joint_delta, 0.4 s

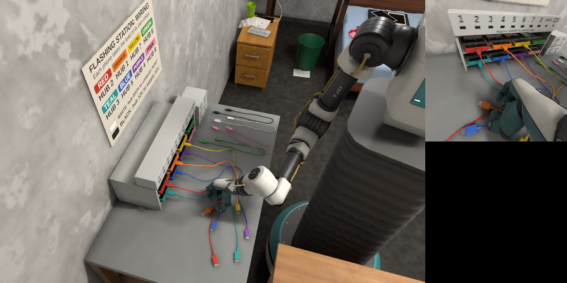R joints -4 13 89 -29 -78 132, 384 -437 823, 49 -14 -86, -41 -91 -9, 11, tips 18 29 106, 18 66 108, 6 44 74, -10 40 66, -21 39 60. Torso joints 438. Base. Camera 830 -173 1768, -56 -33 -76, -52 86 0

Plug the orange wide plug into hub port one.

R560499384493553521501t500499500i500499500m500500500r500500500l500500500 B500500500
